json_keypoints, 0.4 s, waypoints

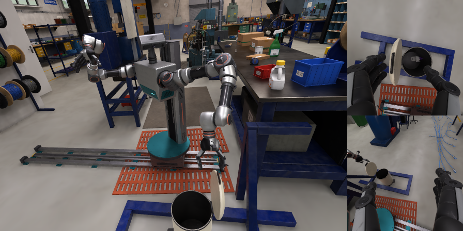R 507 -18 1115, 35 75 -56, 89 -45 -4, 126, tips 0 -75 145, 23 74 147, 0 74 147, -23 74 147. L 229 772 681, 25 33 -91, 80 -60 0, 83, tips 0 51 145, 23 -50 146, 0 -49 147, -23 -50 146. Base. Camera 702 1188 1327, -49 -73 -49, -80 59 -8
{"right": {"points": [464.5, -108.4, 1181.8, 441.2, 14.5, 1117.8, 571.9, -50.6, 1112.2], "thumb": [0.0, -75.3, 145.1], "index": [23.0, 73.6, 146.7], "middle": [0.0, 73.6, 146.7], "ring": [-23.0, 73.6, 146.7]}, "left": {"points": [199.9, 733.1, 790.5, 270.6, 741.3, 681.0, 188.1, 803.1, 680.9], "thumb": [0.0, 51.3, 144.8], "index": [23.0, -49.7, 146.3], "middle": [0.0, -49.5, 147.0], "ring": [-23.0, -49.7, 146.5]}, "base": [0.0, 0.0, 0.000]}

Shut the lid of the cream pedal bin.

{"right": {"points": [464.7, -107.8, 1182.1, 441.5, 15.0, 1117.9, 572.2, -50.1, 1112.4]}, "left": {"points": [168.0, 756.5, 788.4, 239.2, 764.8, 679.0, 156.0, 827.1, 678.9], "thumb": [0.0, 51.2, 144.7], "index": [23.0, -50.0, 146.3], "middle": [0.0, -49.8, 146.9], "ring": [-23.0, -50.1, 146.5]}}
